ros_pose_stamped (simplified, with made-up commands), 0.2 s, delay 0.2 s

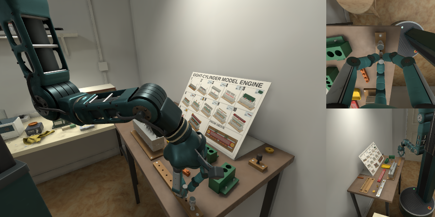R 115 -340 66, 0 0 -100, -37 93 0, 10, tips 0 -12 152, 12 7 152, -12 7 152. Base. Camera -158 -415 395, 85 38 -37, 38 -92 -7
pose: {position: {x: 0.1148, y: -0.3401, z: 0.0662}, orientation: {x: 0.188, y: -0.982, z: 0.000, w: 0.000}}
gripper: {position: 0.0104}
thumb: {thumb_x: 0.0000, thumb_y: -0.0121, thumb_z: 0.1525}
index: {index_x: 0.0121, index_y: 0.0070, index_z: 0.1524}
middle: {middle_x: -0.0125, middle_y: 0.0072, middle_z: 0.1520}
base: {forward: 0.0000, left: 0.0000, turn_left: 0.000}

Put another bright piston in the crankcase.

pose: {position: {x: 0.1465, y: -0.3082, z: 0.1442}, orientation: {x: 0.260, y: -0.966, z: 0.001, w: 0.000}}
gripper: {position: 0.0000}
thumb: {thumb_x: 0.0000, thumb_y: -0.0038, thumb_z: 0.1486}
index: {index_x: 0.0009, index_y: 0.0004, index_z: 0.1458}
middle: {middle_x: -0.0023, middle_y: 0.0017, middle_z: 0.1463}
base: {forward: 0.0002, left: 0.0000, turn_left: 0.000}
